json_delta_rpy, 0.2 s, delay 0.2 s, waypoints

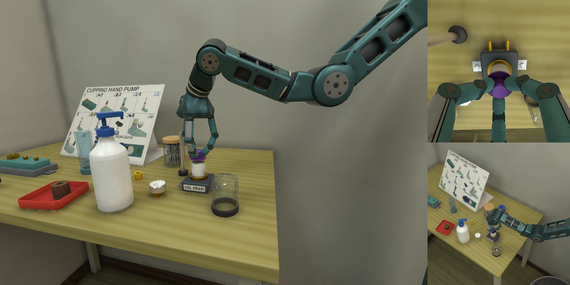R 602 166 106, 0 1 -100, -91 41 1, 18, tips 0 -16 152, 16 9 152, -16 9 152. Base. Camera 354 629 261, 38 -89 -24, -92 -39 -2

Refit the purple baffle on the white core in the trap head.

{"arm": {"position": {"x": -0.1, "y": -0.7, "z": -11.6}, "rotation": {"roll": -0.1, "pitch": -0.1, "yaw": -0.5}, "grip": 0.02, "thumb": {"thumb_x": 0.0, "thumb_y": 9.1, "thumb_z": -4.6}, "index": {"index_x": -12.5, "index_y": -7.4, "index_z": -7.0}, "middle": {"middle_x": 12.5, "middle_y": -6.9, "middle_z": -6.8}}, "base": {"forward": -0.1, "left": 0.0, "turn_left": 0.0}}
